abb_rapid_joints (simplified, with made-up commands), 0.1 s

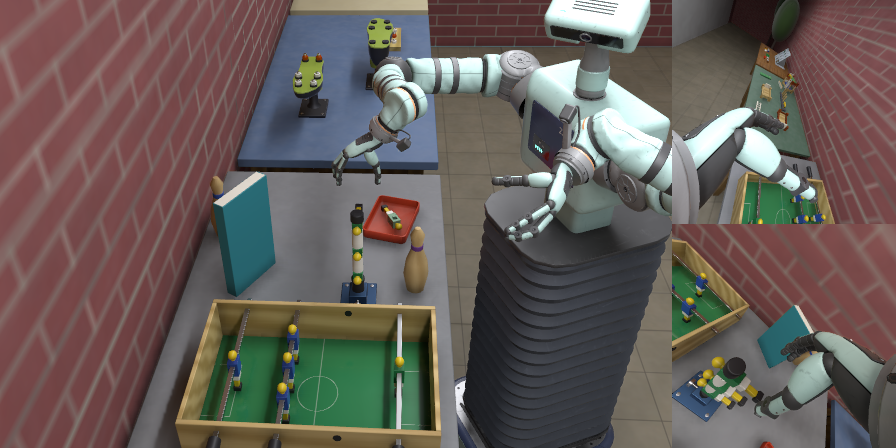R joints 88 38 -58 98 107 -136 143, 518 -67 322, 2 3 -100, 92 -40 0, 71, tips 12 -3 104, 20 81 105, 5 81 105. L joints -4 107 43 123 -140 89 -50, 441 385 534, 91 -33 -27, -25 -92 29, 81, tips 13 10 103, 18 -89 104, 3 -89 105. Torso joints 339. Base. Camera 958 1154 1185, -24 -76 -60, -95 32 -3
T_ROB_R: MoveAbsJ [88.4,37.8,-58.2,97.6,106.6,-135.5,142.7], v10, fine, tool0;
T_ROB_R: g_MoveTo 70.8;
T_ROB_R: Set_thumb [12.4,-2.6,104.2];
T_ROB_R: Set_index [20.0,80.8,105.3];
T_ROB_R: Set_middle [5.3,80.8,104.9];
T_ROB_L: MoveAbsJ [-4.2,107.0,42.8,123.4,-139.9,89.1,-49.7], v10, fine, tool0;
T_ROB_L: g_MoveTo 80.6;
T_ROB_L: Set_thumb [12.7,10.3,103.3];
T_ROB_L: Set_index [17.8,-89.0,104.3];
T_ROB_L: Set_middle [3.4,-89.5,105.3];
Set_torso [339.5];
Set_base [0.0,0.0,0.0];

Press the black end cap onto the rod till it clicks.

T_ROB_R: MoveAbsJ [89.2,38.8,-58.2,98.0,108.3,-135.9,142.7], v80, fine, tool0;
T_ROB_R: Set_thumb [12.5,-2.6,104.2];
T_ROB_R: Set_index [20.0,81.0,105.3];
T_ROB_R: Set_middle [5.2,81.1,104.8];
T_ROB_L: MoveAbsJ [-4.2,107.0,42.7,123.3,-139.9,89.0,-49.8], v10, fine, tool0;
